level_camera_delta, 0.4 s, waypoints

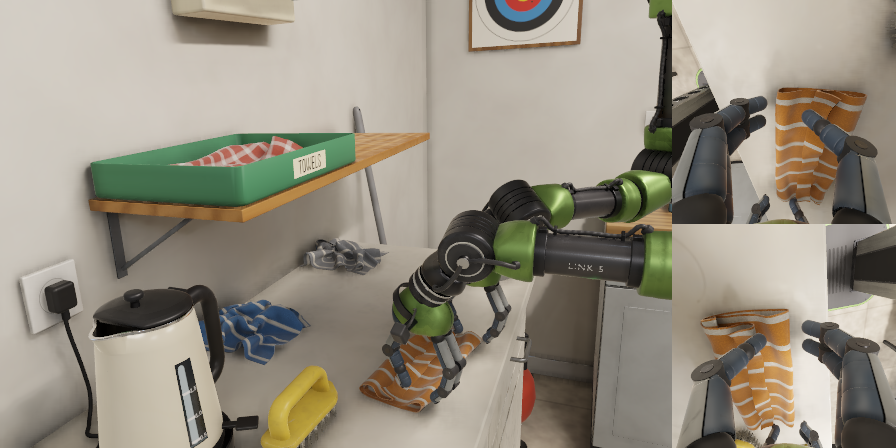R 222 445 886, 0 100 0, 85 0 -53, 39, tips 0 -28 145, 12 27 147, -12 28 146. L 105 443 713, 0 100 0, -80 0 60, 38, tips 0 29 145, 12 -26 147, -12 -27 147. Base. Camera 482, -1 26 96, 100 5 0

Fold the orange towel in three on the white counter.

R485478510492498485501t500500500i500500500m500500500 L479481504493506484501t500500500i500499500m500499500 B500500500
